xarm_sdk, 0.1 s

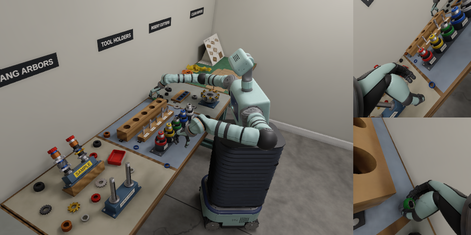R 638 -456 35, 0 0 -100, 100 -1 0, 24, tips 13 20 104, 21 56 106, 5 58 105. L 475 328 203, 0 -1 -100, -81 59 0, 40, tips 13 -13 105, 20 -66 105, 5 -66 106. Base. Camera 590 1303 1002, -7 -84 -55, -100 4 6
right.set_servo_cartesian([637.7, -456.0, 34.6, -179.9, 0.2, 89.5])
right.set_gripper_position(254)
right.move_thumb(12.6, 20.2, 104.2)
right.move_index(20.6, 55.9, 105.6)
right.move_middle(5.5, 58.0, 104.9)
left.set_servo_cartesian([475.0, 327.7, 202.7, -179.8, -0.3, -125.9])
left.set_gripper_position(423)
left.move_thumb(12.9, -13.1, 104.6)
left.move_index(19.6, -65.5, 105.1)
left.move_middle(5.0, -66.1, 105.5)
base.move(0.0, 0.0, 0.0)

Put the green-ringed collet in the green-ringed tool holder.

right.set_servo_cartesian([637.6, -456.5, 44.8, -179.9, 0.2, 89.5])
right.set_gripper_position(95)
right.move_thumb(14.5, 36.9, 99.5)
right.move_index(19.2, 45.2, 102.5)
right.move_middle(4.6, 50.1, 102.2)
left.set_servo_cartesian([474.9, 327.8, 202.7, -179.8, -0.3, -125.9])
left.set_gripper_position(421)
left.move_thumb(13.0, -12.8, 104.6)
left.move_index(19.5, -65.6, 105.0)
left.move_middle(5.0, -66.2, 105.5)
